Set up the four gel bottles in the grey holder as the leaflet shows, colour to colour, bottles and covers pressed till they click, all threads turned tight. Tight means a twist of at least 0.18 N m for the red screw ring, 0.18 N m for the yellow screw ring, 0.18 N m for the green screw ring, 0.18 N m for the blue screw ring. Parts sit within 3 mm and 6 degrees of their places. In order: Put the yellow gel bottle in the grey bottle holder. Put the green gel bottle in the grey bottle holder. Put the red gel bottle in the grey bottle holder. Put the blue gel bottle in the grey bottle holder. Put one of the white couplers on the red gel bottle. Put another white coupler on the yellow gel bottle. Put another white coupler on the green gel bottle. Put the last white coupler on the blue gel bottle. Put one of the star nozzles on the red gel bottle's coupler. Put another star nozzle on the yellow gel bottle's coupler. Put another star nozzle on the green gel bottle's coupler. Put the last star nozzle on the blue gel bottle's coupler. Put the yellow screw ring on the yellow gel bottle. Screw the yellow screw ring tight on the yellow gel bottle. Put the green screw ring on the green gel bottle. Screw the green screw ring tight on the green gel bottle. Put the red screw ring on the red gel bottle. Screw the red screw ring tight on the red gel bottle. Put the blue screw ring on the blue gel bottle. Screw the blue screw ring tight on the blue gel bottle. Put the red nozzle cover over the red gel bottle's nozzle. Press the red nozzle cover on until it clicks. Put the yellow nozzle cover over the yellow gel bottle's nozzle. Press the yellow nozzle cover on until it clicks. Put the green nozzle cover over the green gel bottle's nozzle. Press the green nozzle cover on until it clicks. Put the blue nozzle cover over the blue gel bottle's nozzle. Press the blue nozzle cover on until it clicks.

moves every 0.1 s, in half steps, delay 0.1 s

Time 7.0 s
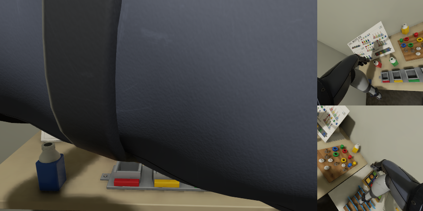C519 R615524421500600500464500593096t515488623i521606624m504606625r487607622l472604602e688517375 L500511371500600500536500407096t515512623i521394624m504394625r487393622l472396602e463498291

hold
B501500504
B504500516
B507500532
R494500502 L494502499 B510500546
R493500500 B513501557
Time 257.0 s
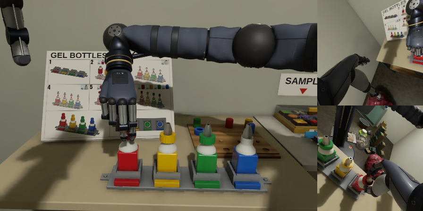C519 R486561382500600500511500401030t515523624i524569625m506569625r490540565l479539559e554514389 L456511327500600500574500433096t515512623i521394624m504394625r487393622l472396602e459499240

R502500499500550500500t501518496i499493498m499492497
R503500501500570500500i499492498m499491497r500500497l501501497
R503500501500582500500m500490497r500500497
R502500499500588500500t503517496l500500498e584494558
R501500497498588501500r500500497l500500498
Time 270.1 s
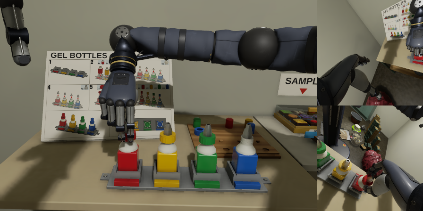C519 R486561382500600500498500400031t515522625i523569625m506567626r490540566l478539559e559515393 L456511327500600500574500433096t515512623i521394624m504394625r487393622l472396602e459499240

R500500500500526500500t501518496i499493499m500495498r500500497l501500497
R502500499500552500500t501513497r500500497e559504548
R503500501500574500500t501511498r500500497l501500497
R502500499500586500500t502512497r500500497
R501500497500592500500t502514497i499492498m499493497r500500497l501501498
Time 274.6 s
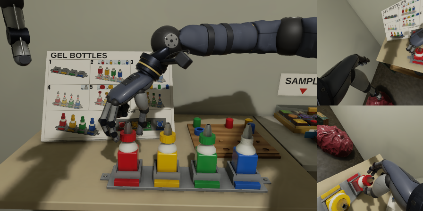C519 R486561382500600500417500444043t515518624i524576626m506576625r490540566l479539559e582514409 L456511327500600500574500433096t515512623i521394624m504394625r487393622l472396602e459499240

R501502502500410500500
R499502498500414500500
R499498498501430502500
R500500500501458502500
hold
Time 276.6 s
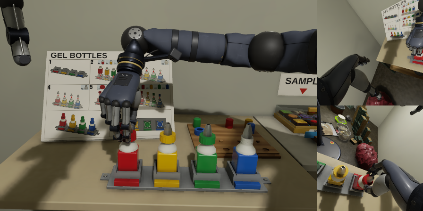C519 R486562383500600500472500404028t515524624i524568625m506567625r490540565l479539558e566518400 L456511327500600500574500433096t515512623i521394624m504394625r487393622l472396602e459498239

R502500499500550500500t502525492i498486496m500489496r500500497l501500497
R502500499500572500500t503527492i498485496m500488496r500500497e565494542
R502500499500586500500t504530490i498483495m499486495r500500497l500500498
R501500497500588500500t505534487i497482494m499484493r500500497l500500498
R501500497500584500500t506537484i497480493m499483492l500500498
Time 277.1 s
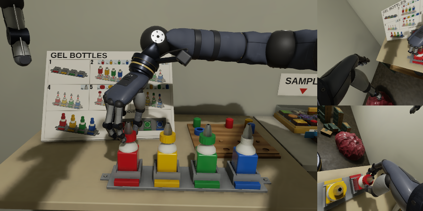C519 R486562382501600500419501442027t513525624i524567625m506566625r490540560l479539554e582515409 L456511327500600500574500433096t515512623i521394624m504394625r487393622l472396602e459499240

R500500500500580500500r500501497l500501498
R498500501498580501500t506537485
R498500501498580501500l500501499
R500498500500584500500
R499500498500588500500t507537485r500501499l500501499
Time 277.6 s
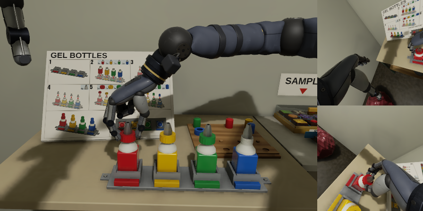C519 R486562382500600500401500513026t513525624i525567625m506566624r490541557l478541552e584508410 L456511327500600500574500433096t515512623i521394624m504394625r487393622l472396602e459499240

R499500498500594500500
R500500500502602499500
R499500498502606499500m499483493r499502499e425496458
R499500498500606500500
R499500498501596497500
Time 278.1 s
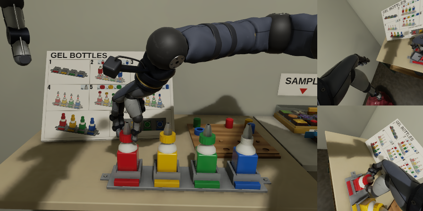C519 R486562382499600500451500587026t510525624i525566625m506567625r490543556l478542551e568507402 L456511327500600500574500433096t515512623i521394624m504394625r487393622l472396602e459498240

R500500500501580497500t512537485m500482492e437502450
R502500499501552497500t516536485
R502500499499524498500t519536485m500481492
Rt521536485
hold
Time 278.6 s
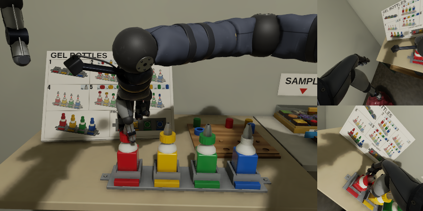C519 R486562382500600500488500599024t504527623i526564625m507567625r490543556l478542551e560508395 L456511327500600500574500433096t515512623i521394624m504394625r487393622l472396602e459499240

Rt520535486m498481492
Rt511517496i497492498m499491497
Rt499500500i500501500m501500500
Rt500498500i500502500m501502500
R502500499500502500500t501497500i500502500m500502500
Rt501497500i500503500m500503500
Rt505491501i499508500m500508500r500498502l500499502
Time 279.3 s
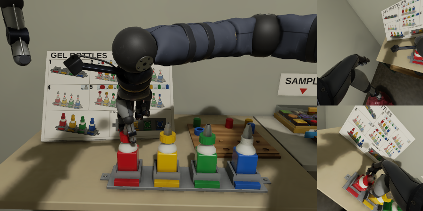C519 R486562382500600500489500599030t504524623i527568625m507570625r490543556l478542551e560508395 L456511327500600500574500433096t515512623i521394624m504394625r487393622l472396602e459499240

Rt507492501i498510500m500510500r500499504l500499503
Rt508495501i498507500m499506500r501497505l501497504
Rt506499501m499500500r500499506l501499505
Ri499500500r500500504
Rt502501500m500498500r500501503l500501503
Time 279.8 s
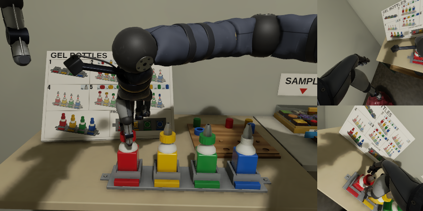C519 R486562382500600500489500599046t513516624i524577625m506578625r490540562l479539556e560508395 L456511327500600500574500433096t515512623i521394624m504394625r487393622l472396602e459499239

Rr500500502l500500502
Rt501500500r500500502
hold
R500498500r500500501
R502484503500498500500l501500501
R507460507500494500500
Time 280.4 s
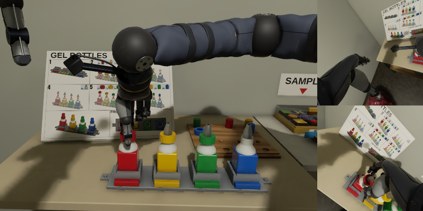C519 R486561382500600500489500599045t515517624i524577625m506577625r490541566l479539559e560507395 L456511327500600500574500433096t515512623i521394624m504394625r487393622l472396602e459499240

R515456516500484500500
R526468529500472500500
R534486538500466500500
R535500539500464500500
R534508538500464500500
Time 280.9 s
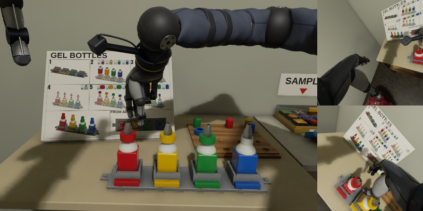C519 R492554390500600500464500593045t515517624i524577625m506577625r490541566l479539560e573504405 L456511327500600500574500433096t515512623i521394624m504394625r487393622l472396602e459499239

R535510537499464498500e571500537
R535510537500464500500e574498534
R534510538500464500500
R534510538500464500500
R534510538498464501500
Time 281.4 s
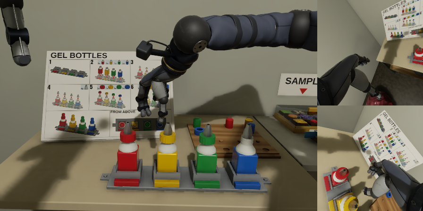C519 R502557400500600500435500576045t515517624i524577625m506577625r490541566l479539560e593505413 L456511327500600500574500433096t515512623i521394624m504394625r487393622l472396602e459499240

R534510538498464501500
R534510538500464500500
R534512538500464500500
R534510538500464500500
R535510539500464500500
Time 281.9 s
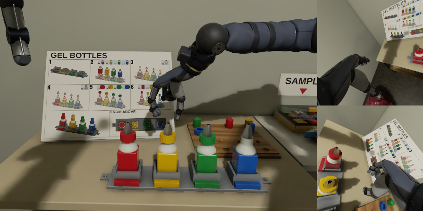C519 R510560410500600500415500552045t515517624i524577625m506577625r490541566l479539560e608508416 L456511327500600500574500433096t515512623i521394624m504394625r487393622l472396602e459499240

R535510539500464500500e552502500
R534510538500464500500e547502499
R534510538500464500500e540504500
R535512537500464500500
R534510538500464500500
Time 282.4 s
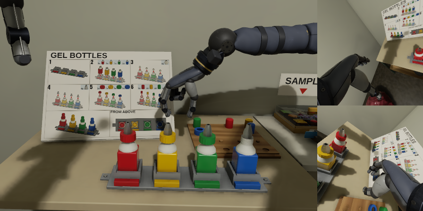C519 R520563421500600500402500517045t515517624i524577625m506577625r490541566l479539560e624510416 L456511327500600500574500433096t515512623i521394624m504394625r487393622l472396602e459498239

R534510538500464500500
R534510538500464500500
R535512539500464500500
R534510538500462500500
R534510538502462499500
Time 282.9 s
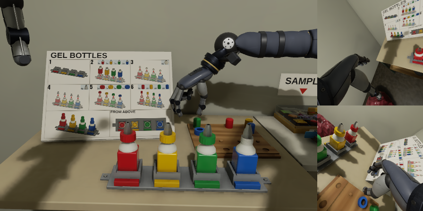C519 R530566432500600500401500484045t515517624i524577625m506577625r490541566l479539560e628513416 L456511327500600500574500433096t515512623i521394624m504394625r487393622l472396602e459498239

R534510538502464499500
R534512538500464500500
R533514536500464500500
R527522530500468500500
R518534521500478500500e486508500
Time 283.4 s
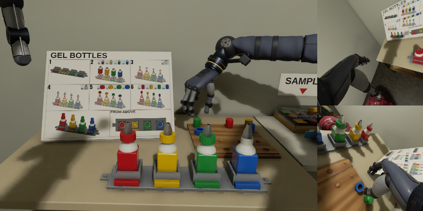C519 R538570442500600500412500453045t515517624i524577625m506577625r490541566l479539560e625517416 L456511327500600500574500433096t515512623i521394624m504394625r487393622l472396602e459498239

R510530512500488500500
R506514506
hold
hold
R500500500
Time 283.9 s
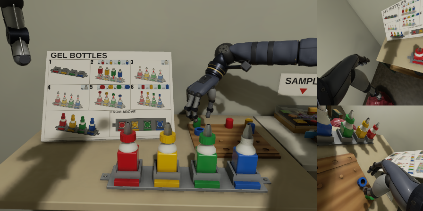C519 R540574443500600500415500448045t515517624i524577625m506577625r490541566l479539560e624518416 L456511327500600500574500433096t515512623i521394624m504394625r487393622l472396602e459499240

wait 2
R500502500
R499518498
R499536498
R499544498
R498542501
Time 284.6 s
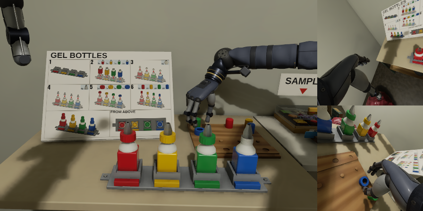C519 R540580443500600500415500448045t515517624i524577625m506577625r490541566l479539560e623521416 L456511327500600500574500433096t515512623i521394624m504394625r487393622l472396602e459499240

R500534500
R500522500503500501500
R500510500
hold
hold
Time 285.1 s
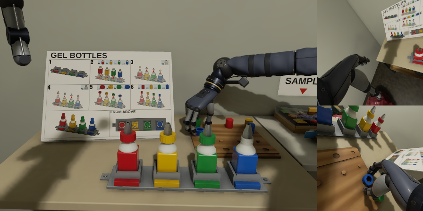C519 R540586443500600501415500448045t515517624i524577625m506577625r490541566l479539560e622523415 L456511327500600500574500433096t515512623i521394624m504394625r487393622l472396602e459499240

Rt500505500i500495500m500495500
hold
Rt500505500i500495500m500495500
Rt500504500i500496500m500495500
Rt500504500i500496500m500495500
Rt500504500i500496500m500495500
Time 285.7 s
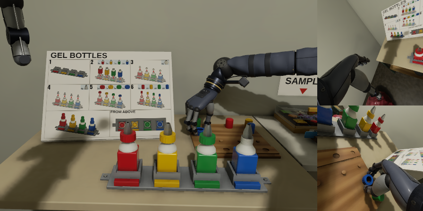C519 R540586443500600501415500448032t515523624i524570625m506569625r490541566l479539560e622523415 L456511327500600500574500433096t515512623i521394624m504394625r487393622l472396602e459499240

Rt501500500i499500500m500499500
Rt501507499i499498500m500497499r500500499l500500499
Rt501514497i499495499m500495498r500500497l500500497
Rt501518495i500492498m500493497
Ri499491498m500492497r500500497l501500497
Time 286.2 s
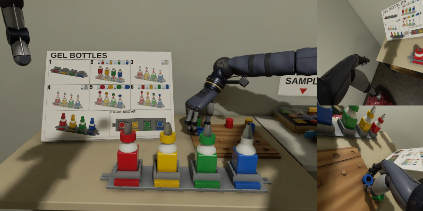C519 R540585443500600501415500448029t515525624i524569626m506568625r490541563l479539557e622523415 L456511327500600500574500433096t515512623i521394624m504394625r487393622l472396602e459499240

Rt501517496i499490498m500491497r500500497
Rl501501498
Rr500500497l500500498
Rl500500498
R501490497500498500500r500501497l500500498
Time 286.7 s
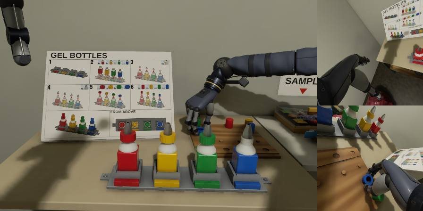C519 R540585443500600501415500448028t515525624i524568626m507567625r490540560l479540554e622523415 L456511327500600500574500433096t515512623i521394624m504394625r487393622l472396602e459499240

R501474494500496500500
R505464482500490500500t500517495r500501498l500501498
R510464463500476500500
R511466448500466500500r499501498
R511466443499464498500e506482501
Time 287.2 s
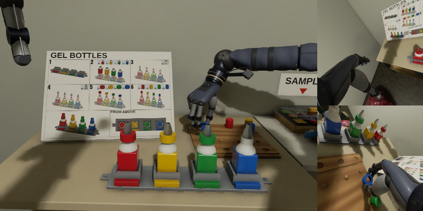C519 R541577436500600501424500435028t514525624i524568626m507567625r490542557l479541552e625520416 L456511327500600500574500433096t515512623i521394624m504394625r487393622l472396602e459499240

R512466445499464498500t502517496r499501499l500501499e506480501
R512466445498464501500
R512466445498466501500
R512466445499466498500
R513466442499464498500
